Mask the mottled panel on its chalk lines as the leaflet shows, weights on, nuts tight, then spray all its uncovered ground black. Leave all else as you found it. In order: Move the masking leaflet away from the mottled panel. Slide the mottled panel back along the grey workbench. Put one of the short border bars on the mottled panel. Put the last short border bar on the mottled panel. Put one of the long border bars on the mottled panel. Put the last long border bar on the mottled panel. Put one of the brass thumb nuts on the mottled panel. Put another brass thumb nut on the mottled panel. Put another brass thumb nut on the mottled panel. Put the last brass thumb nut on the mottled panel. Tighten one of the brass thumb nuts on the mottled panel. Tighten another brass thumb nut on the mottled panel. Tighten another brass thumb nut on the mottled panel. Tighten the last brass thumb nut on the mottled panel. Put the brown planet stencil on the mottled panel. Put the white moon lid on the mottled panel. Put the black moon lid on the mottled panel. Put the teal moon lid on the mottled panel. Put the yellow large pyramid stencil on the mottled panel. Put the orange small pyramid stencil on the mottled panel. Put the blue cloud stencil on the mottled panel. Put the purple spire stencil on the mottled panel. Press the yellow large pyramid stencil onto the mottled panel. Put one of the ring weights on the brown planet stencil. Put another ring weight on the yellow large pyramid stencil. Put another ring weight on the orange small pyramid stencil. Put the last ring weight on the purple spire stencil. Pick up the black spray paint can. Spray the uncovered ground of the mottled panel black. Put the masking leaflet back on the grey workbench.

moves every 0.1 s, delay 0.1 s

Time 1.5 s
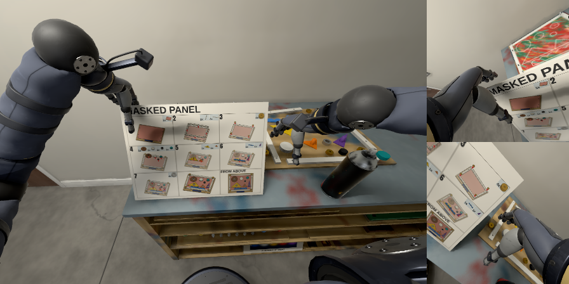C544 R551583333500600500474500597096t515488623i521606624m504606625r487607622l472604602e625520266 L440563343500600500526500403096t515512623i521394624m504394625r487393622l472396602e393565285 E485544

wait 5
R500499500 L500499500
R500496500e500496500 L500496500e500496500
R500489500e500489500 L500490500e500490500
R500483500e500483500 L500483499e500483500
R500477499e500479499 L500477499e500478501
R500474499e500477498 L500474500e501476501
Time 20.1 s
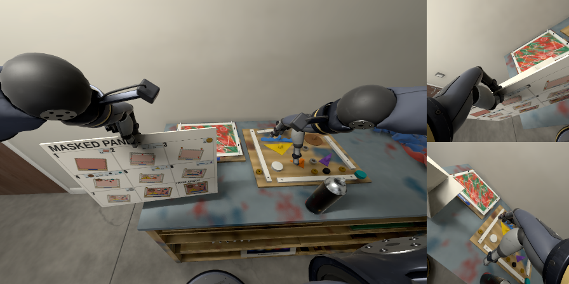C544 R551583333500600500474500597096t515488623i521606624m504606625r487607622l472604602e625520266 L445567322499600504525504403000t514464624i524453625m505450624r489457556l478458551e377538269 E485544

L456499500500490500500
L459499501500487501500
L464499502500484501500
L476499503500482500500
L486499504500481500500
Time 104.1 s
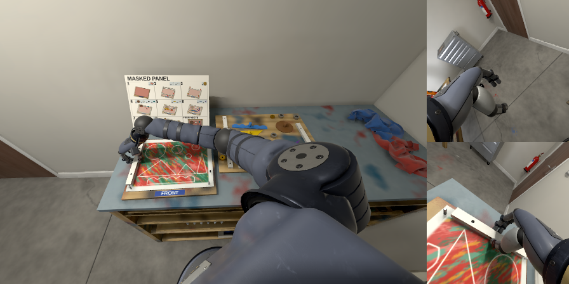C549 R408645350500600499400500494018t515530624i524562625m506563625r490543555l478542551e510599338 L340577243507600498598493479052t515487624i524420625m506420625r490460566l479460559e380545162 E454549

R500504500
R500507500t501507498i499496499m500497499
Rt500502500i500499500m500499500
Rt500499500i500501500m500501500
Rt500498500i500502500m500502500
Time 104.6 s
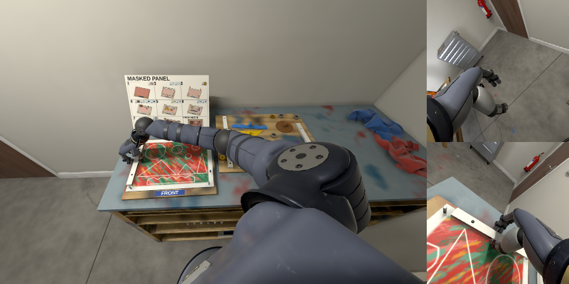C549 R408647350500600499400500494018t515529624i524562625m506563625r490543555l478542551e510599338 L340577243507600498598493479052t515487624i524420625m506420625r490460566l479460559e380545162 E454549

Rt500497500i500503500m500504500
Rt500496500i500504500m500505500
Rt500494500i500506500m500505500r500498504l500498504
Rt500494500i500505500m500504500r500499503l500499503
Rt500495500r500498507l501498506
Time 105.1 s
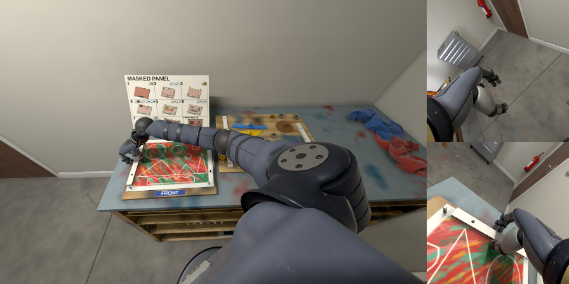C549 R408647350500600499400500494028t515525624i524567625m506569625r490542556l478541551e510599338 L340577243507600498598493479052t515487624i524420625m506420625r490460566l479460559e380545162 E454549

Rt500496500r500499504l500499503
R501498500l500500503
R501488500r500500502l500500502e501493506
R501475501t500501500i500501500m500501500r500500502
R507459504500503500500t500502500r500500502
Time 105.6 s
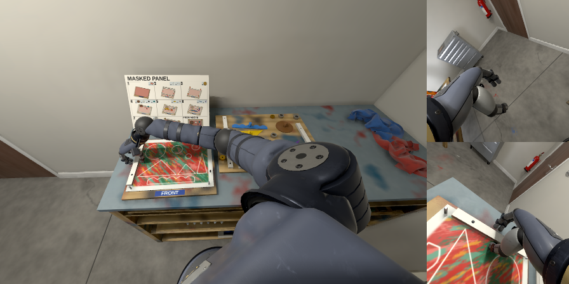C549 R408645350500600499400500494036t515519624i524571625m506571625r490540563l478540557e510598339 L340577243507600498598492479052t515487624i524420625m506420625r490460566l479460559e380545162 E454549

R516450508500507499500r500500502l500500501
R527450516500512500500r500500502
R537455522500517500500
R544460525500520500500
R547464526499521500500l501499501
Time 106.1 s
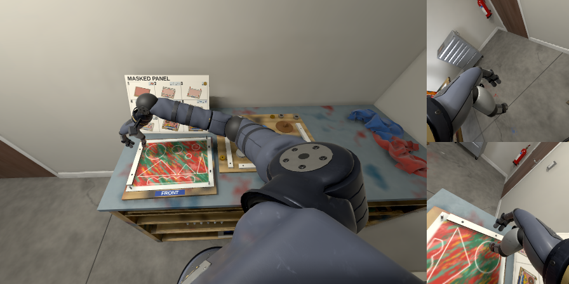C549 R419621357500600500401500512035t515521624i524572625m506572625r490540566l478540559e521591347 L340577243507600498598492479052t515487624i524420625m506420625r490460566l479460559e380545162 E454549

R548467527499521499500
R548468527500522499500
R550469526500523499500
R552471525500523499500
R554474525500524499500
